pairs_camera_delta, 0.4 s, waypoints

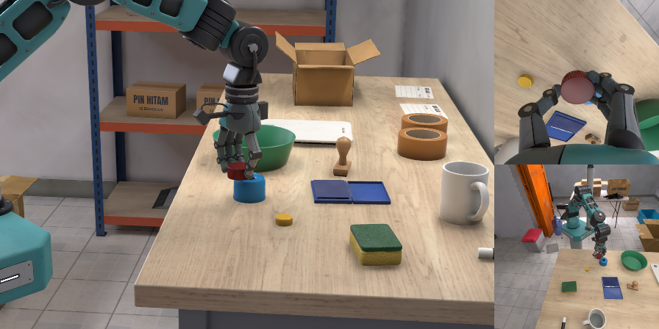R -12 4 1500, -2 95 31, -56 -27 79, 41, tips 0 -27 121, 19 22 123, 0 28 123, -19 22 122. Camera 554, 1 -95 -32

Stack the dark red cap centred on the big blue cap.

position x=+16 y=-11 z=+34 rotation rx=+0.1 ry=+0.0 rz=-0.1 grip=-15 thumb thumb_x=+0 thumb_y=+11 thumb_z=-2 index index_x=+0 index_y=-2 index_z=-1 middle middle_x=+0 middle_y=-12 middle_z=-2 ring ring_x=+0 ring_y=-4 ring_z=-1
